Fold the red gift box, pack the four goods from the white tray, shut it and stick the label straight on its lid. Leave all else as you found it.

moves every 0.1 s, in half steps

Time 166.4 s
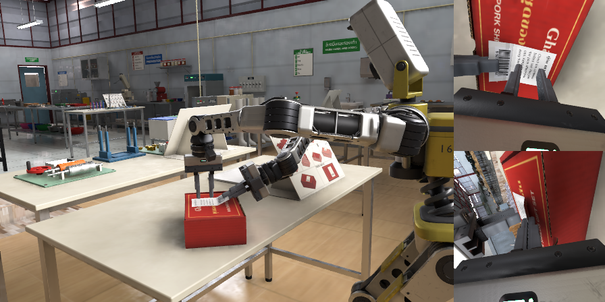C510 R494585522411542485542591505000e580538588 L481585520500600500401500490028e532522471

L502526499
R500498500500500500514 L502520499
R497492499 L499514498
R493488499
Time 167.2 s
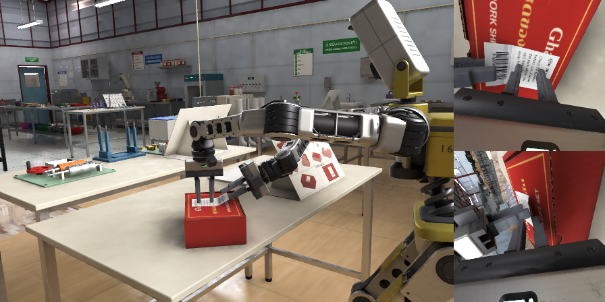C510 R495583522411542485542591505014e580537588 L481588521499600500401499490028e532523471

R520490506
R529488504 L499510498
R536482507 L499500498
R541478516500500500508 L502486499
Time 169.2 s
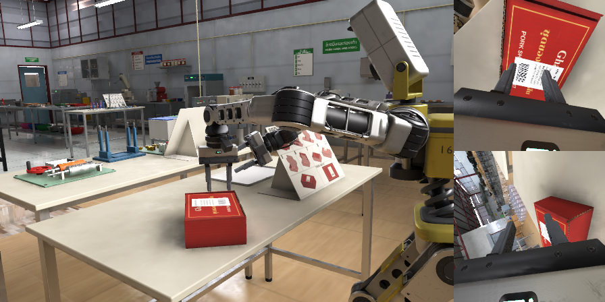C510 R501566559411542485542591505052e595521619 L492575511500600500401500490047e537515454

R487486533 L517454428
R487486528 L516462431500500500503
R490490520 L512472446
R494494511 L508482465
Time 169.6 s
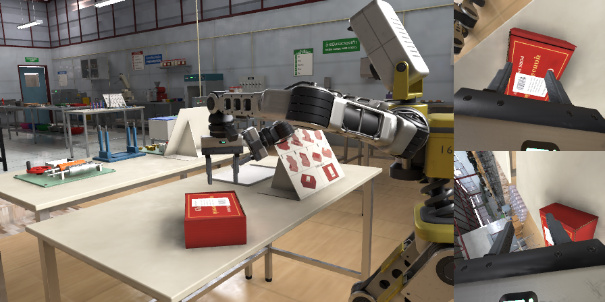C510 R498563565411542485542591505058e597519621 L495566496499600500401499490060e542513441

R498498505 L504492485499500498500e507492492
hold
hold
hold
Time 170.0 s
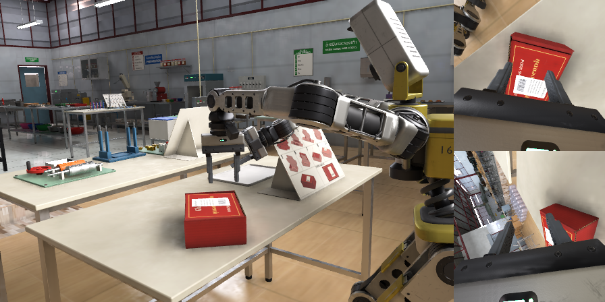C510 R498563566411542485542591505058e598519621 L496565494500600500401500490060e543512440

hold
hold
hold
hold
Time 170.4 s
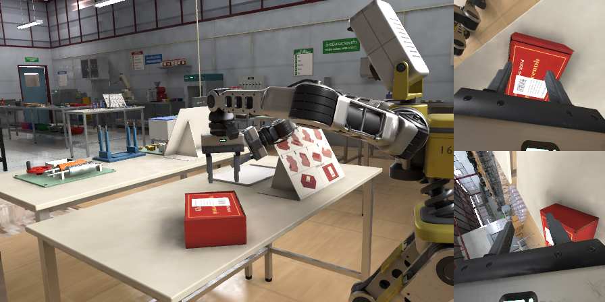C510 R498563566411542485542591505058e597519621 L496565494500600500401500490060e543512440

hold
hold
hold
hold
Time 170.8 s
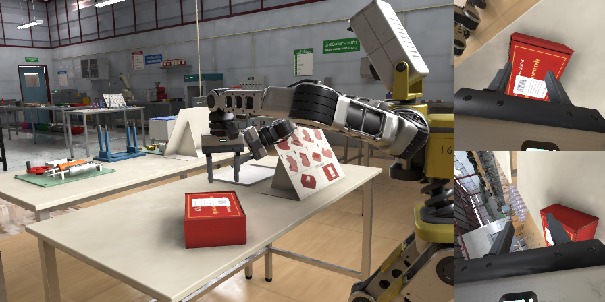C510 R498563566411542485542591505058e597519621 L496565494500600500401500490060e543512440

done
